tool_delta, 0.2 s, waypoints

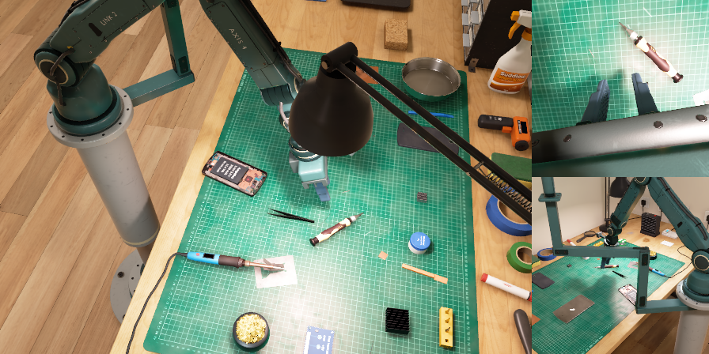R 112 820 587, 30 95 -6, -6 -4 -100, 32. Camera 892, -1 80 60, 100 1 0

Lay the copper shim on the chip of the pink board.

R596563544487509546500
